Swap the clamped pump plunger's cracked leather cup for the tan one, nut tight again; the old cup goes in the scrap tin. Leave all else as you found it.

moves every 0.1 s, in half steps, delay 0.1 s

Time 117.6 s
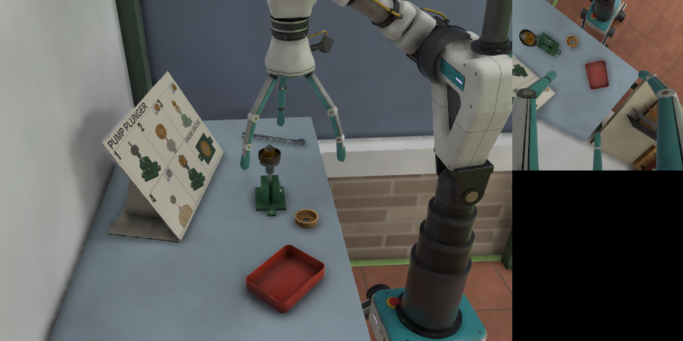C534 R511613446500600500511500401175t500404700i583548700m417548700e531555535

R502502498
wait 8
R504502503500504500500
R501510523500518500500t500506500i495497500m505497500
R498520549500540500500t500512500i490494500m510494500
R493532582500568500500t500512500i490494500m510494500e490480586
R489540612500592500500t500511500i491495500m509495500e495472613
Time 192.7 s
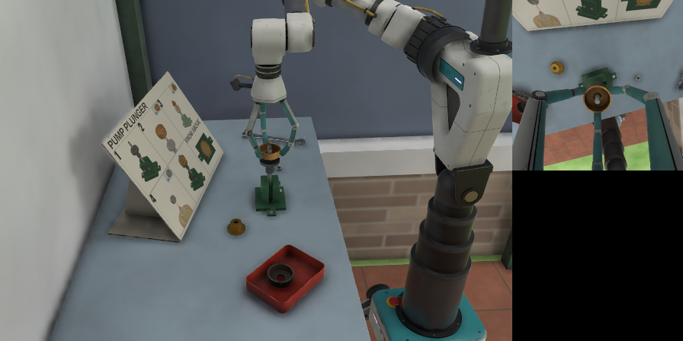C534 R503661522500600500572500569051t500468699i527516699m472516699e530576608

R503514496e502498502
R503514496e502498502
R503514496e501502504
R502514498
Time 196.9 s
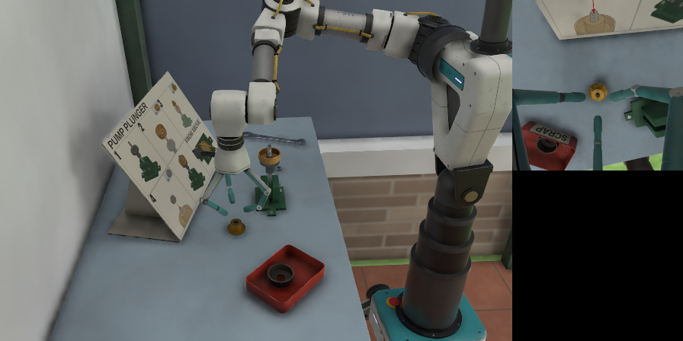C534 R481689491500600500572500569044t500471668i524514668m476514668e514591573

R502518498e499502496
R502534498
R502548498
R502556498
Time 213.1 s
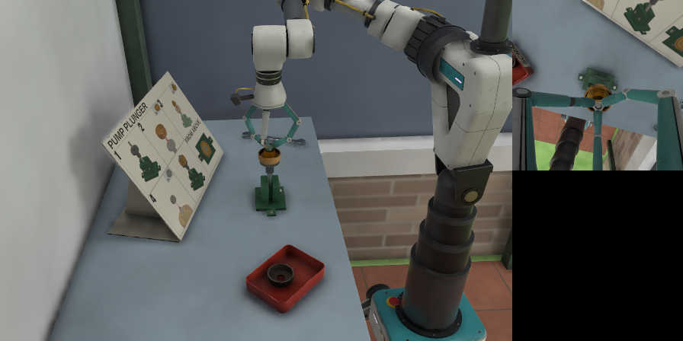C534 R503665521500600500520500598013t500489666i512507666m489507666e529580608

hold
hold
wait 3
R502502498500516500500
R502502498500534500500
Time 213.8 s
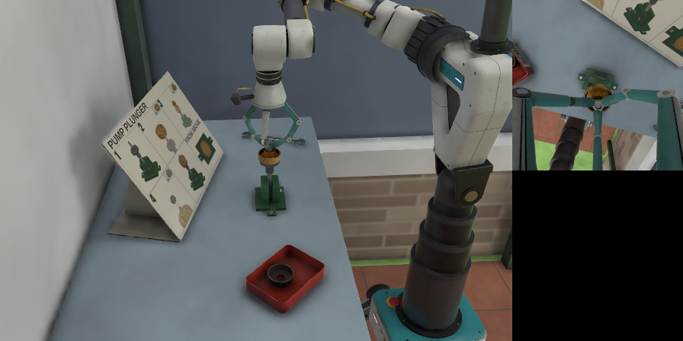C534 R503664521500600500520500598013t500489667i512507666m489507666e529580608

R502502498500558500500
R502502498500580500500e506486501
R502502498500608500500
R502502498500628500500
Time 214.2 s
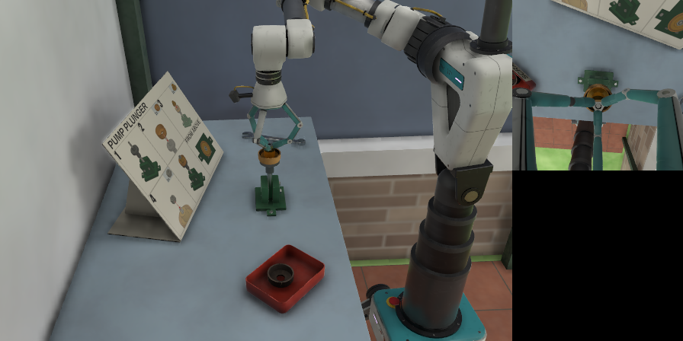C534 R503664521500600500545500590013t500489667i512507666m489507666e529579608

R503502496500642500500e507480497
R503502496500648500500
R505502497500650500500e509470494
R505502497500652500500
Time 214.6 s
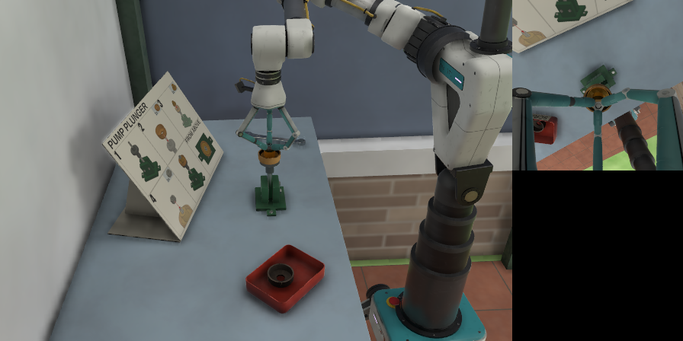C534 R503664521500600500593500537013t500488667i512507666m489507666e530576608

R505502497500652500500e509472494
R505502497500652500500
R505502497500652500500t500505497i493499497m504497497e510470492
R505502497502652500500
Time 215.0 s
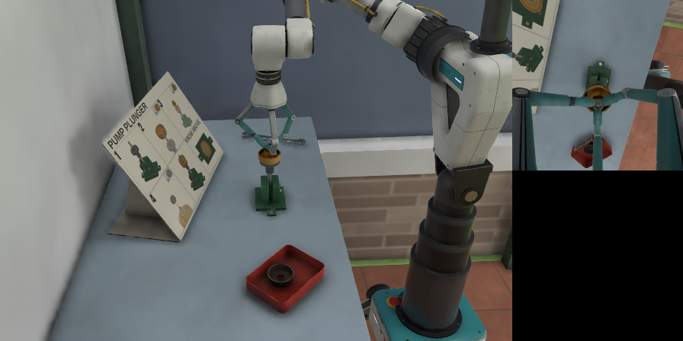C534 R503665522500600499590500456013t500488667i513506666m490506666e531572606

R505502497502652500500e510468490
R503502496500652500500
R503502495500652500500e513466488
R503502495500652500500
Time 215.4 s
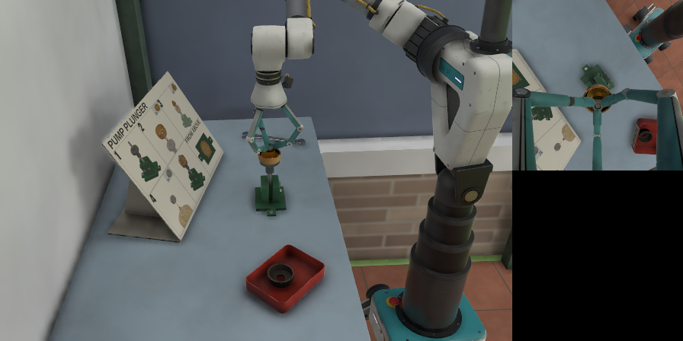C534 R503665522500600500528500404013t500488667i511507666m489506666e532567604

R503502495500652500500e513462484
R503502495500652500500
R503502495500652500500i496498498m505497498e516462483
R501502494502652500500
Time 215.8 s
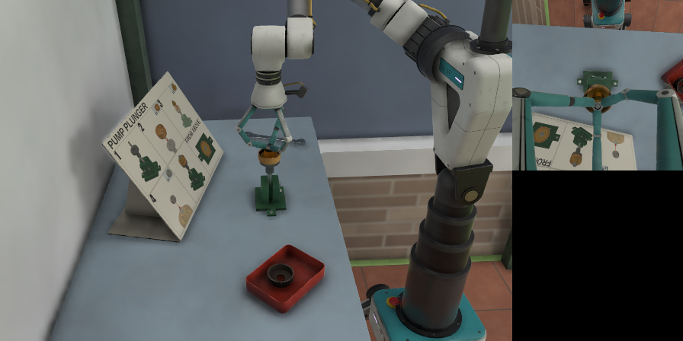C534 R504665522500600500448500415013t500488667i511507666m488506666e534561602

R501502494502652500500e517458477
R501502496500654500500
R501500496500652502500e513472484
R501502496500652500500e510482492
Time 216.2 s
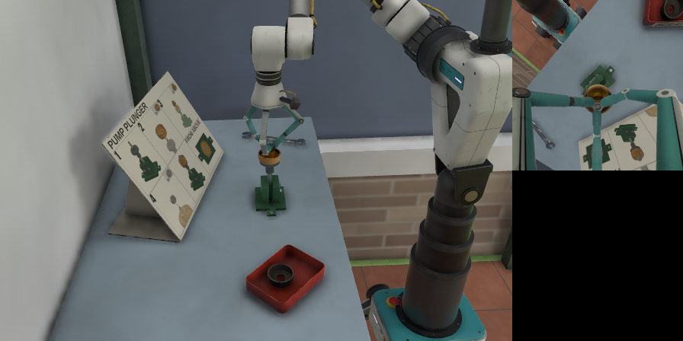C534 R504665522500600500402500481013t500488667i511507666m488506666e536555598

R501502496500652500500e504494499
R501502496500652500500e502498500
R501502496500652500500
R503502496500644500500
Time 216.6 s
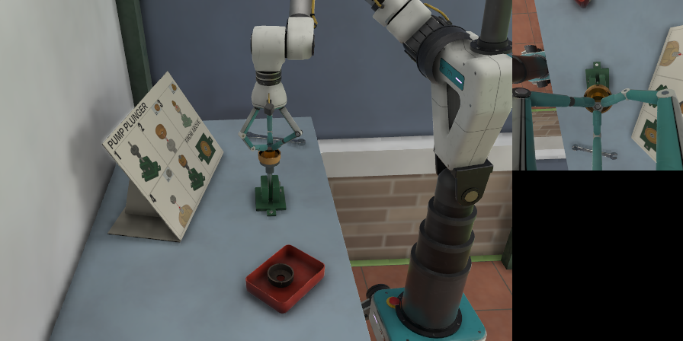C534 R504665522500600500414500552013t500488667i511507666m488506666e537553596

R503502496502606500500
R502502498502562500500
hold
hold
